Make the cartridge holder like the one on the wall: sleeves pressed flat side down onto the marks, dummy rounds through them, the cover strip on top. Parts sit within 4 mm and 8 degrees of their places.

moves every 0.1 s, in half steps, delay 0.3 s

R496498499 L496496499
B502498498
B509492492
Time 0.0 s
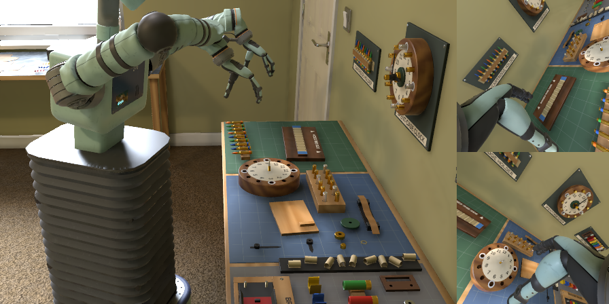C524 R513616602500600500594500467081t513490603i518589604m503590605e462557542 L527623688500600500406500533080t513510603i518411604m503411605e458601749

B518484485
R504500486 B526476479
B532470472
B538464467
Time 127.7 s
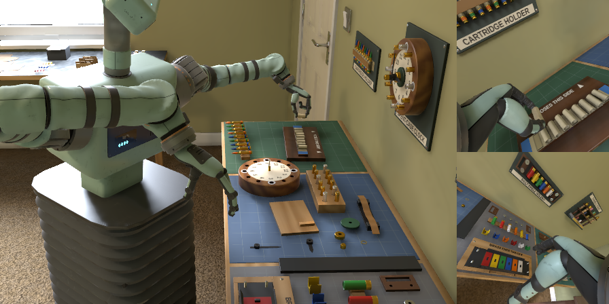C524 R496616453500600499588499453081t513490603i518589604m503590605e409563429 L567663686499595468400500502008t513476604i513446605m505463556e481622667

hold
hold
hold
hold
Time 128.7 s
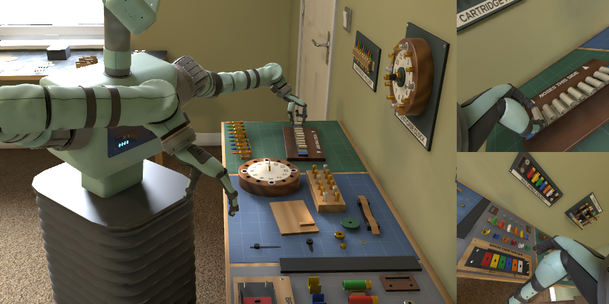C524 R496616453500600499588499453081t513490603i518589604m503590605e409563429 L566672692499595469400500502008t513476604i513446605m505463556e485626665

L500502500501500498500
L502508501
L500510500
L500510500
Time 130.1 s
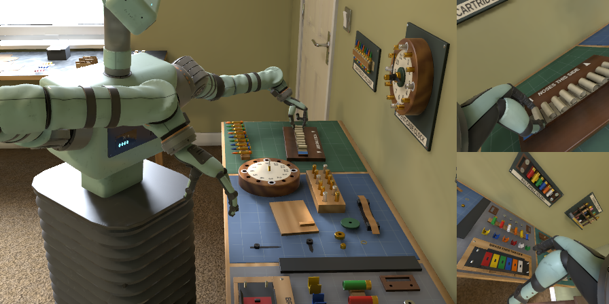C524 R496616453500600499588499453081t513490603i518589604m503590605e409563429 L567676692500595469400500502008t513476604i513446605m505463556e487628664

Lt500502500i500497500
Lt500503500i500497500
Lt500508500i500491500m500500502
Lt501509500i500491500m500500504
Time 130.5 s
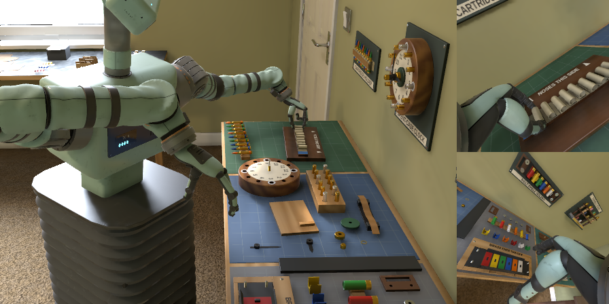C524 R496616453500600499588499453081t513490603i518589604m503590605e409563429 L567676692500595469400500502011t512478604i513444605m505463556e487628664

Lm500500505
Lt500504500
Lm500500502
Lm500500501
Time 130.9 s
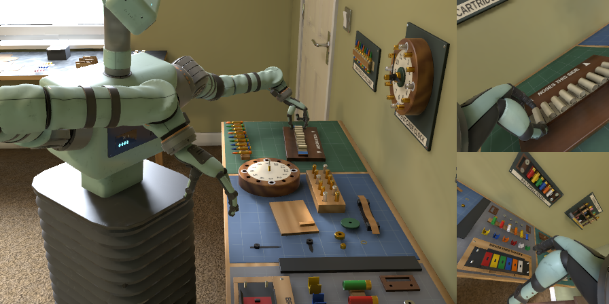C524 R496616453500600499588499453081t513490603i518589604m503590605e409563429 L567676692500595469400500502023t513485604i513436605m505464559e487628664

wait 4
L496490499
L496480499
L511472499
L535472499
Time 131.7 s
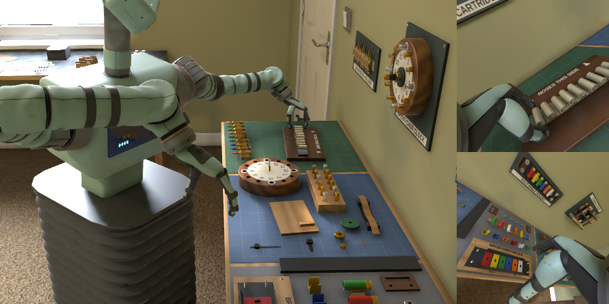C524 R496616453500600499588499453081t513490603i518589604m503590605e409563429 L567676692500595469400500502027t513488604i513434605m505464562e486628664

L540482498
L519498499
L502504499
L496504499
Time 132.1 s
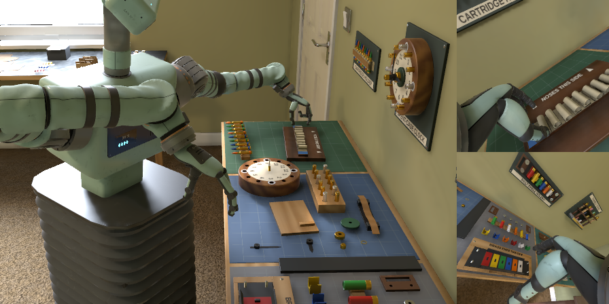C524 R495616453501600499588499453081t513490603i518589604m503590605e409563429 L570671691500595469400500502027t513488604i513434605m505464562e490625664

L496502501
L498502499
hold
L498502499
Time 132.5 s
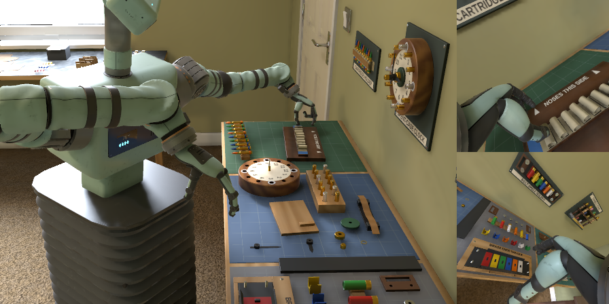C524 R496616453500600499588499453081t513490603i518589604m503590605e409563429 L573672691500595469400500502027t513488604i513434605m505464562e493625663

hold
hold
L498496499
L498486499501502498500
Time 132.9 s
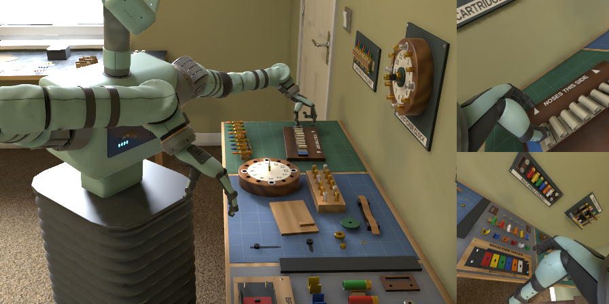C524 R496616453500600499588499453081t513490603i518589604m503590605e409563429 L573672691499595469400500502027t513489604i513434605m505464562e494625663

L496452499501504498500t500499500
L495416496502506499500
L492390490504514499500
L494378478508524500500
L490386454509530498500
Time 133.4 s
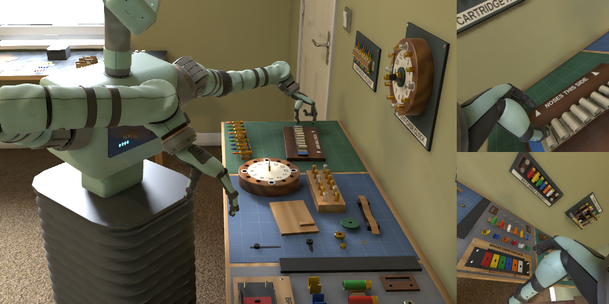C524 R496616453500600499588499453081t513490603i518589604m503590605e409563429 L573666691499595470400500504026t513488604i513434605m505464562e492621665

L485402427509530498500
L477432402509530498500
L473462385507530498500
L472482376505530497500
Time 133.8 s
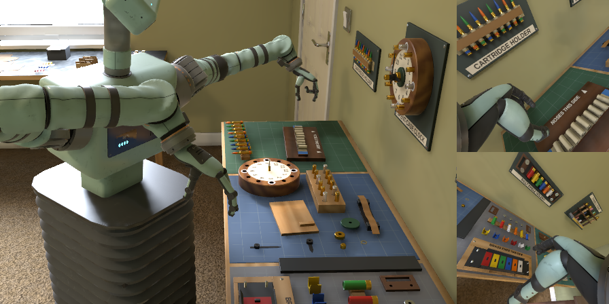C524 R496616453500600499588499453081t513490603i518589604m503590605e409563429 L572644686496597476402501520026t513488604i513434605m505464562e489612668

L470494374505530497500e480530499
L470498374505530495500e491536494
Re501508496 L472498374505530495500e497520497
L470498374505530495500e505510497
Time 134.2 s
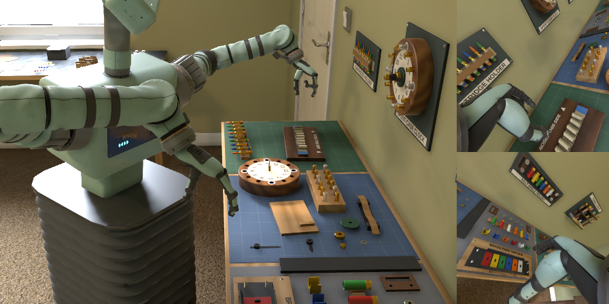C524 R496616453500600499588499453081t513490603i518589604m503590605e409563429 L567634662493599484409500541026t513488604i513434605m505464562e480609670

L471496372505530495500
L470496374504530495500
L472498374504530493500
L472498374504530493500
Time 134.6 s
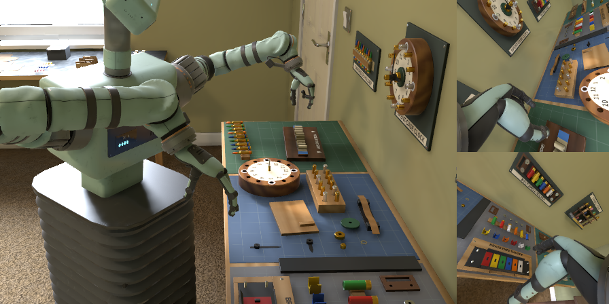C524 R496616453500600499588499453081t513490603i518589604m503590605e409564429 L560634635494600492420500560026t513488604i513434605m505464562e479614669

L473498379504530495500
L475496400502524494500
L481496426500518494500
L488496461499510498500
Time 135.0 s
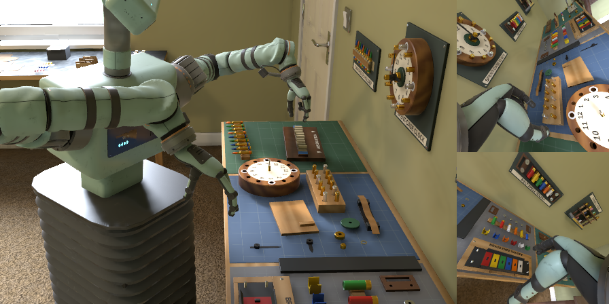C524 R496616453500600499588499453081t513490603i518589604m503590605e409564429 L554634607497600499436499577026t513488604i513434605m505464562e486612668

L495496488
hold
hold
hold
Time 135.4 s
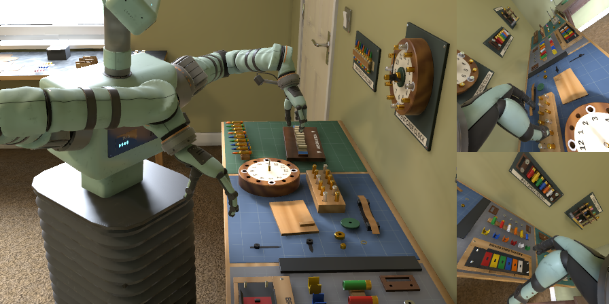C524 R496616453500600499588499453081t513490603i518589604m503590605e409564429 L551635591500600501447500585026t513488604i513434605m505464562e495609666

B497505507
B491515519
B484525532
B477533543
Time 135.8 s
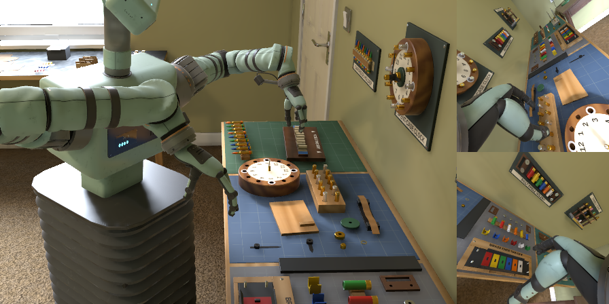C524 R496616453500600499588499453081t513490603i518589604m503590605e409564429 L551634591500600500447500585026t513488604i513434605m505464562e496609666

B472540552
B468546560
B465549566
B464550568
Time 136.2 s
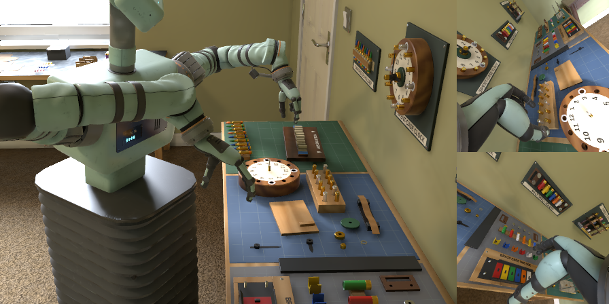C524 R505617471501600500592499461081t513490603i518589604m503590605e422563440 L548634613500600500439500580026t513488604i513434605m505464562e485609684

B464550567
B466549564
B469545559
B474538551
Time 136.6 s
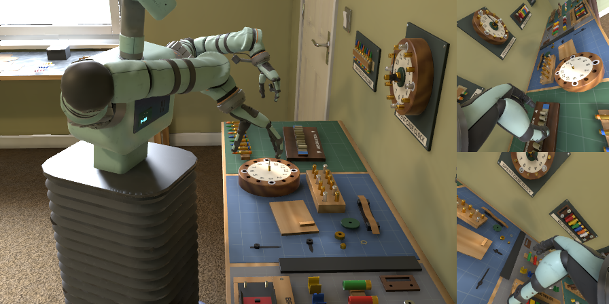C524 R521616515500600500598499480081t513490603i518589604m503590605e445564467 L534635663500600500425500566026t513488604i513434605m505464562e459609719

B479530541
R499500487502500501500 B485522529
B492513516
L502496494502500501500 B498506507
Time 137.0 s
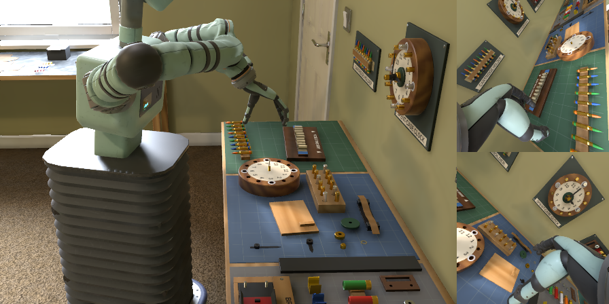C524 R527616559501600499600499498081t513490603i518589604m503590605e461564496 L513635706500600499414501551026t513488604i513434605m505464562e429609747

B500509510
R502500499 B499521522
B498534535
B497544546
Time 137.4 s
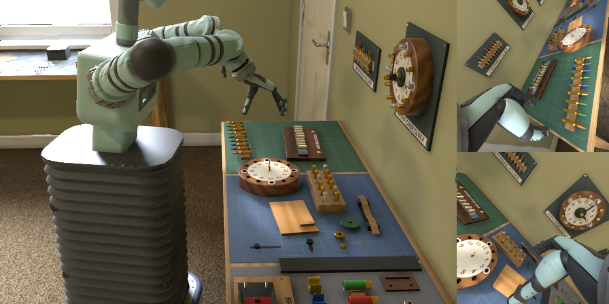C524 R527616571501600500600499504081t513490603i518589604m503590605e465564506 L504634718501600500411500546026t513488604i513434605m505464562e419608755

B496552556
B495558562
B494561566
B494562567
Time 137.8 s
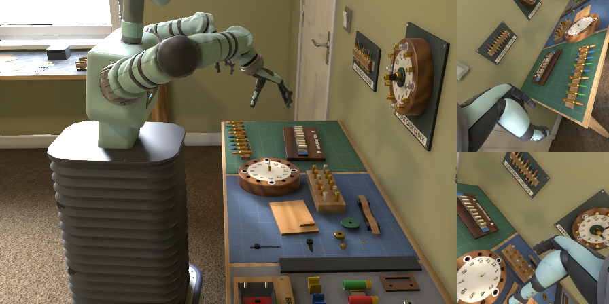C524 R533616596500600501599500514081t513490603i518589604m503590605e478563526 L496634739500600501407500537026t513488604i513434605m505464562e406609768

B494561566
B494558562
B495552555
B497543546
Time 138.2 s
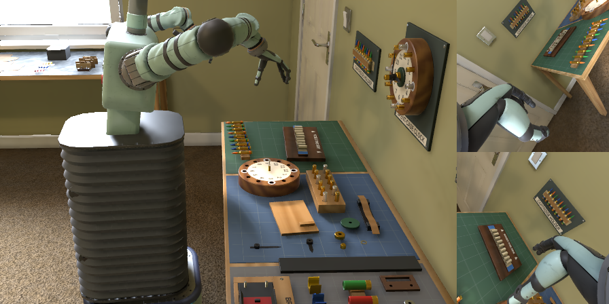C524 R536616647500600500594500534081t513490603i518589604m503590605e496564567 L471635780500600500402500517026t513488604i513434605m505464562e377609790

B498533536
B498522524
B499510510
hold
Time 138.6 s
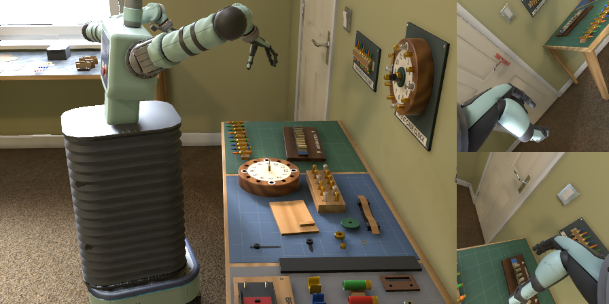C524 R529616692501600499587500549081t513490603i518589604m503590605e505564604 L442635812500600500400500500026t513488604i513434605m505464562e349608804

hold
hold
hold
hold
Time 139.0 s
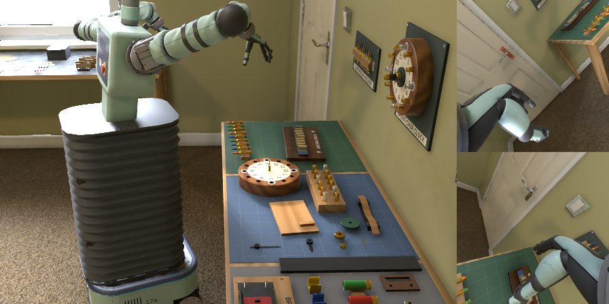C524 R527616702500600500585500553081t513490603i518589604m503590605e506564613 L435635817500600500400500496026t513488604i513434605m505464562e342608807

hold
hold
hold
hold
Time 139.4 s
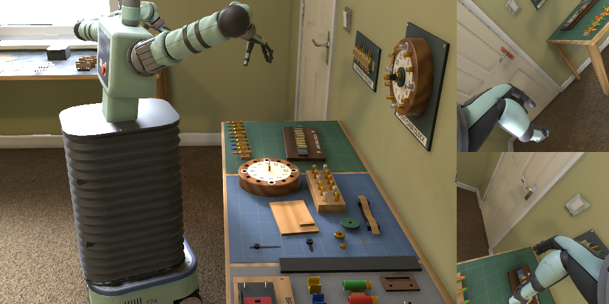C524 R527616702500600500585500553081t513490603i518589604m503590605e506564614 L435635817500600500400500496026t513488604i513434605m505464562e342609807

hold
Rm500497500
Ri498500500m500480498
Ri496500500m500457483
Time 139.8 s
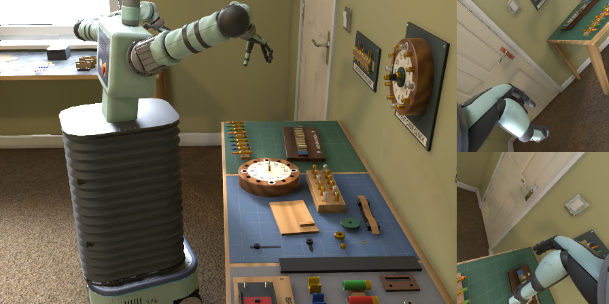C524 R527616701500600500585500553081t513490603i518589604m503590605e506564614 L435634817500600500400500496026t513488604i513434605m505464562e342608807

Ri496500500m502453463
Ri497500500m502470463
Rm502488476
hold
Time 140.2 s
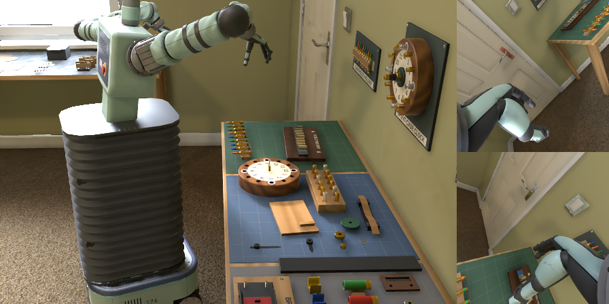C524 R527616702500600500585500553076t513490603i516589604m503568602e506564614 L435635817500600500400500496026t513488604i513434605m505464562e342608807

Rm500499495
hold
R499498498502502501500
R499500498505506505500
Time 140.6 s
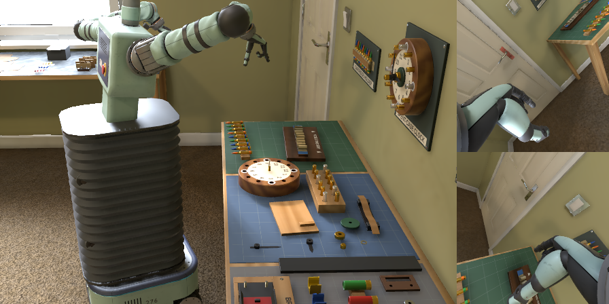C524 R527616701500600500585500553061t513490603i513589604m505537566e506564614 L435635817500600500400500496026t513488604i513434605m505464562e342608807

R497502497508514510500
R497506497512524516500
R497510497519532522500
R497514497524540527500
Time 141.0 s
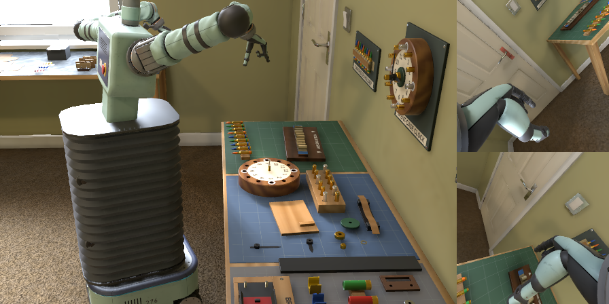C524 R527616702499600502586500551061t513489603i513589604m505537563e506564614 L435635817500600500400500496026t513488604i513434605m505464562e342608807

R497514497526548534500e502514494
R499516496527558538500e501512490
R502518494530568543500e503520490
R504518493531576548500e502524484
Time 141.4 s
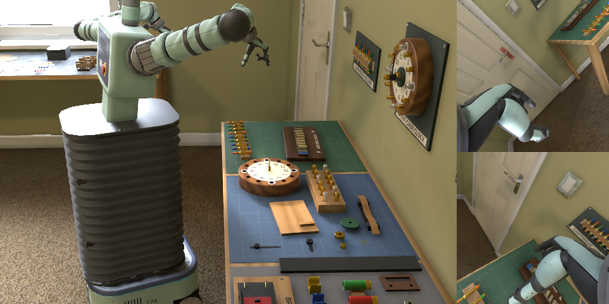C524 R526619702482596521596512526061t513489603i513589604m505537563e507568612 L435635817500600500400500496026t513488604i513434605m505464562e342609807

R507520489530582550500e502526486
R508524486529590553500e500526484
R511524482528596557500e498524483
R513526476525602561500
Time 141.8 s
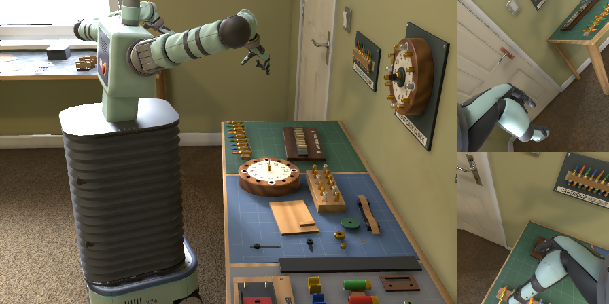C524 R527623702472579555587544480061t513489603i513589604m505537562e507573609 L435635817500600500400500496026t513488604i513434605m505464562e342609807

R512530472522606562500
R511534468518610565500
R509536461513612568500
R503536457509612567500
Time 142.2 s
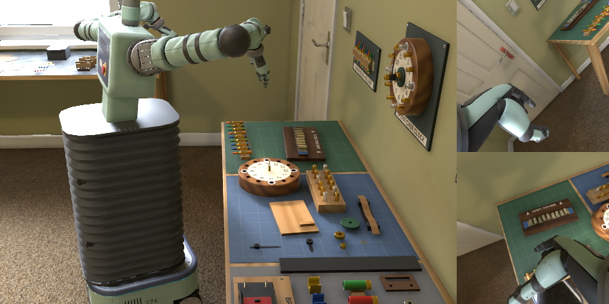C524 R530628700491558581538577449061t513489603i513589604m505537562e506577605 L435635817500600500400500496026t513488604i513434605m505464562e342609807

R498538456504612568500
R491538456502612569500
R487534457498610568500
R481530457494604569500
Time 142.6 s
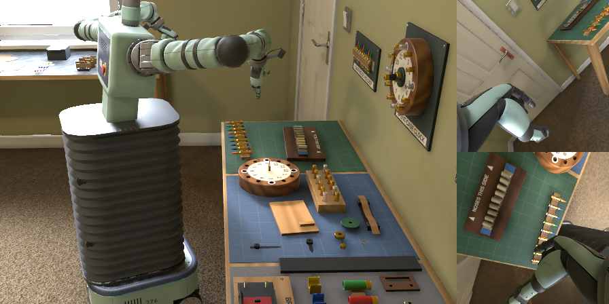C524 R533637692534555576453580463061t513489603i513589604m505537562e505583601 L435635817500600500400500496026t513488604i513434605m505464562e342609807

R477526463492598566500e490520485
R475522468491594564500e490518485
R475518470489588561500e490516485
R476514475489580557500e488512484
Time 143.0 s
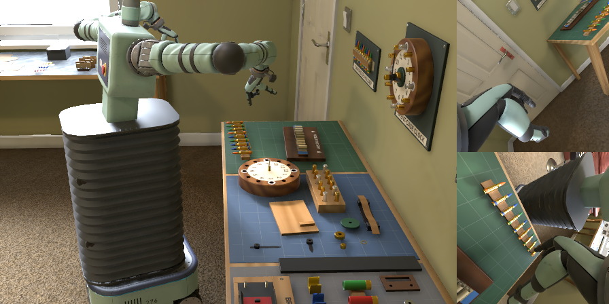C524 R531646681548579538412542525061t513489603i513589604m505537562e502586596 L435634817500600500400500496026t513488604i513434605m505464562e342609807

R478510482490572553500e492512490
R479504486491564547500e491508489 Le501502502
R482504489490556543500e491508489
R486498490492546537500e492504492
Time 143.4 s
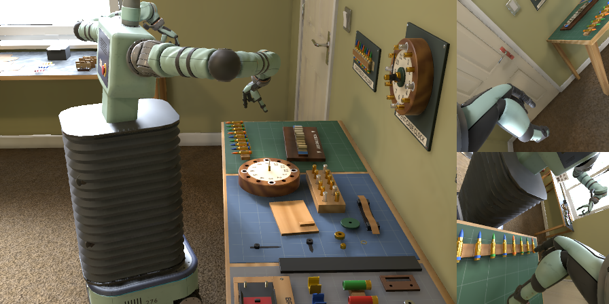C524 R525651674520598506437508577061t513489603i513589604m505537562e499590593 L435635817500600500400500496026t513488604i513434605m505464562e342609807

R488500492492538529500e495506495
R491500495494528521500
R495498496498518516500
R499498498498510508500
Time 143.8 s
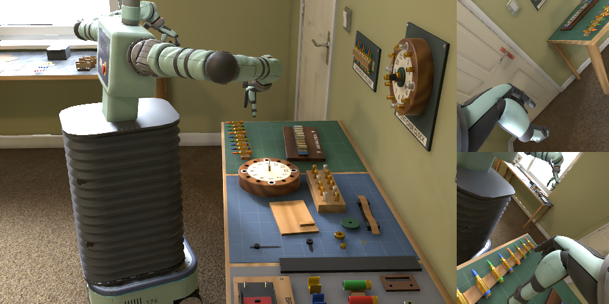C524 R520652671487599498475499597061t513489603i513589604m505537562e497591590 L435634817500600501400500496026t513488604i513434605m505464562e342608807

R498498499
hold
hold
hold
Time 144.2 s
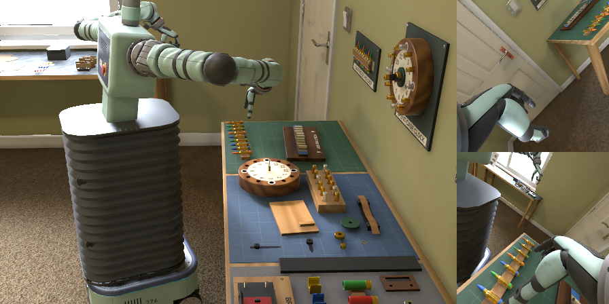C524 R519652671474597498491500600061t513489603i513589604m505537562e497592589 L435635817500600500400500496026t513488604i513434605m505464562e342608807

hold
hold
R497496497
R497494497
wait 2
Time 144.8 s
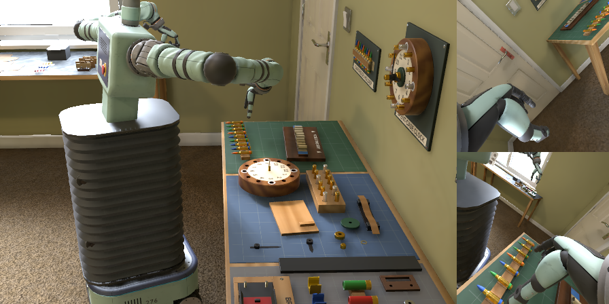C524 R518652671474597497491500600061t513489603i513589604m505537562e496591589 L435634817500600500400500496026t513488604i513434605m505464562e342608807

R498508499t500501500i500499500
R498524499t500506501i500494501
R497562497t500512501i500489501
R497594497502500501500t500515501i500485501
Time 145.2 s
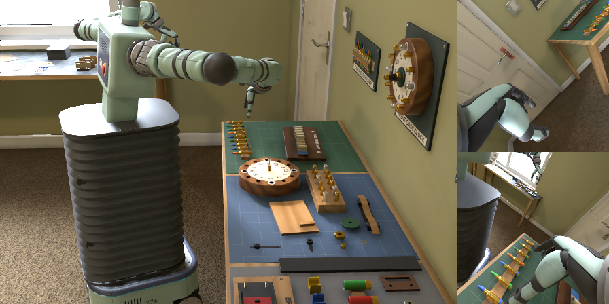C524 R518652670474597497491500600061t513489603i513589604m505537562e496591589 L435634817500600500400500496026t513488604i513434605m505464562e342608807

R497590497t500513500i500486500
R498568499t500512500i500487500
R498536499t500513500i500488500
Rt500513500i500488500
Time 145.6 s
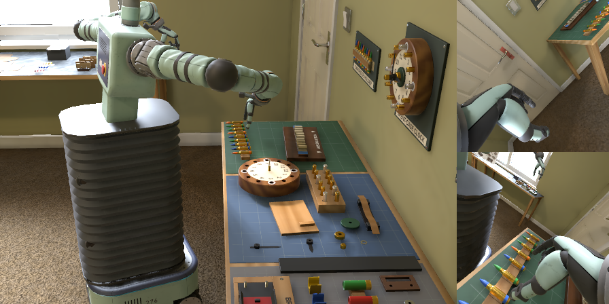C524 R518665670474596498491500600045t513500605i513578605m505537562e498598591 L435635817500600500400500496026t513488604i513434605m505464562e342608807

Rt500510500i500495500
R498496499t500502500i500496500
Rt500503500
Rt500507498i500490498m500500499
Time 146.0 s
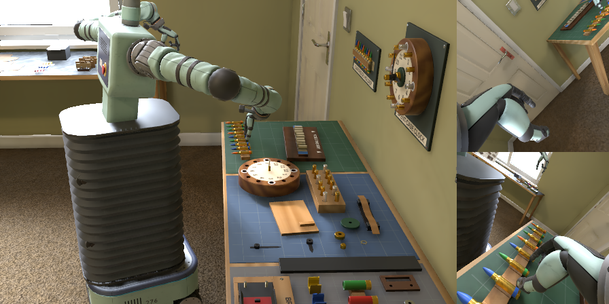C524 R518675670474596498491499600022t513515605i513562605m505537562e499603592 L435634817500600500400500496026t513488604i513434605m505464562e342609807

Rt500501500i500499500m500499500
Rt501508498i501492498m500500499
R498500499t500500501i500501501m500500501
R500514500500498500500t500503501i500498501
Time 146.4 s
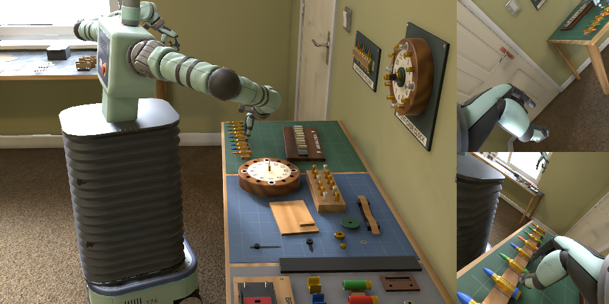C524 R518675670474597498491500600013t513521604i513557605m505537562e499603592 L435634817500600500400500496026t513488604i513434605m505464562e342608807

R502526499498498499500t499501501i499499501
R502518499t500504500i500496500
Rt500505500i500495500
Rt500505500i500495500
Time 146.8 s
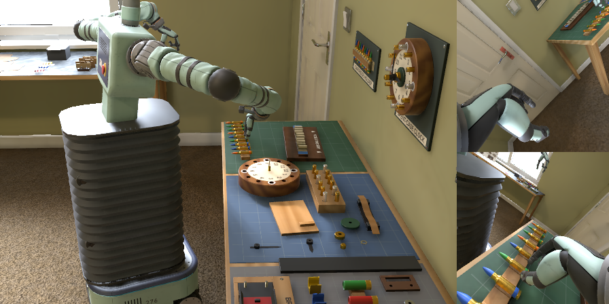C524 R518677671474597498490499600008t513524604i513554605m505536562e500604592 L435634817500600500400500496026t513488604i513434605m505464562e342608807

Rt499500500i501495500
Rt500503499i500497499
Rt501506498i501495498m500500498
Rm500500497
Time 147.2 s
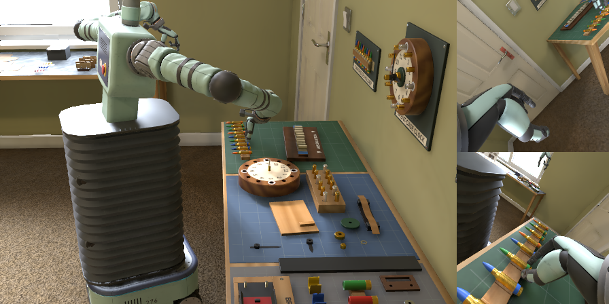C524 R518679671474597497490500600003t513528605i513550606m505537563e500606593 L435634817500600500400500496026t513488604i513434605m505464562e342608807

Rt501506499i501495499
Rm500500497
R499496498500498500500
R499480498500492500500m500500498
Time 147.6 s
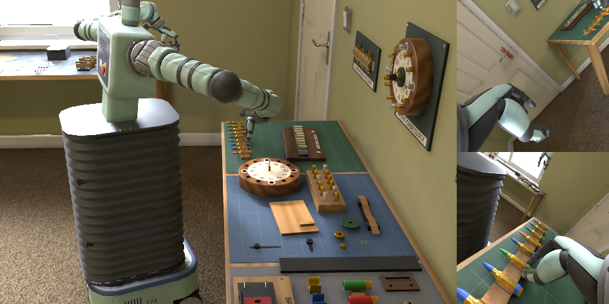C524 R518679671474597497490500600002t513528605i513549605m505537561e500606593 L435635817500600500400500496026t513488604i513434605m505464562e342608807

R501462498500480500500
R505462497500458500500
R508470494500440500500
R513478489500432500500
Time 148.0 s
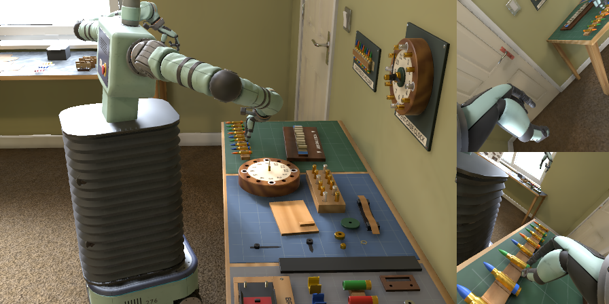C524 R518676670474597496485500599002t513529605i514549606m505537558e500605593 L435634817500600500400500496026t513488604i513434605m505464562e342609807

R516482486500430500500
R517486482499430502500
R519490482500428500500
R519492482498428499500
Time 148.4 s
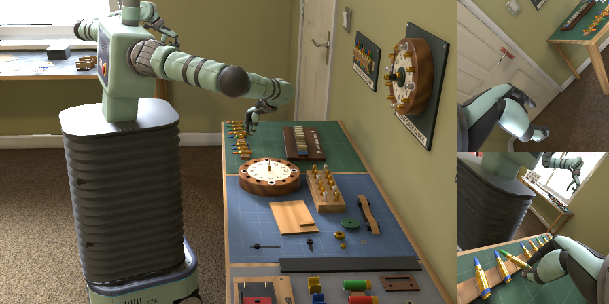C524 R521671668479597485443500582002t513529605i514549606m505537558e506604600 L435635817500600500400500496026t513488604i513434605m505464562e342608807

R518492480498430499500
R518494480498430499500
R520496481498430499500
R520496479501428498500
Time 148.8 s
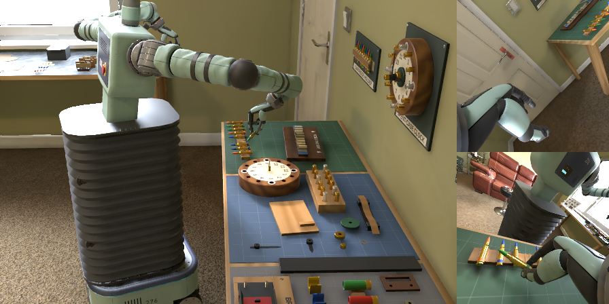C524 R526669664489597477409499541002t513529605i514549606m505537558e513602612 L435634817500600501400500496026t513488604i513434605m505464562e342609807

R518498478501428498500
R518498478498430499500
R518498478498430499500
R518498478500428500500
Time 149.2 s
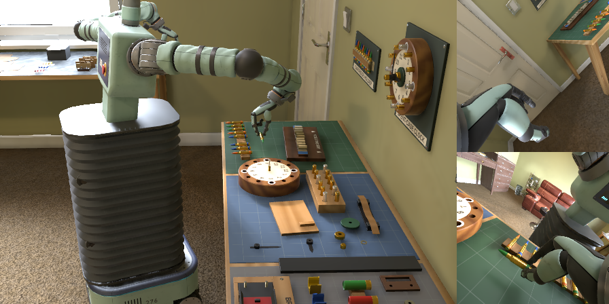C524 R531669660503597475401500488002t513529605i514549606m505537558e517597621 L435635817500600500400500496026t513488604i513434605m505464562e342609807

R518498478501428498500
R519498476501430498500
R521500477500432500500
R521502477498432499500
